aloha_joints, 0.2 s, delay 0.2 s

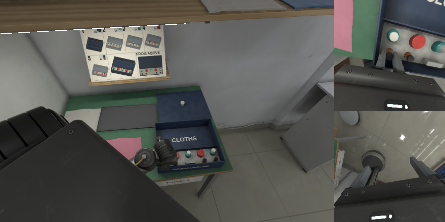R joints -35 127 17 112 -57 19 135, 437 -486 409, 0 0 -100, 0 -100 0, 110. L joints -12 8 -12 112 -13 -95 70, 338 241 57, 9 10 -99, 69 -73 -1, 19. Torso joints 938. Base. Head 38 50. Camera 111 47 830, 51 39 -77, 61 -79 0
[-0.204, 0.146, -0.203, 1.952, -0.230, -1.662, 1.216, 0.17, -0.617, 2.224, 0.304, 1.951, -0.993, 0.334, 2.353, 1.00, 0.938, 0.000, 0.000, 0.000, 0.662, 0.873]

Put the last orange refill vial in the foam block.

[-0.201, 0.159, -0.219, 1.916, -0.227, -1.625, 1.233, 0.12, -0.617, 2.223, 0.304, 1.951, -0.993, 0.333, 2.353, 1.00, 0.938, 0.000, 0.000, 0.000, 0.662, 0.873]
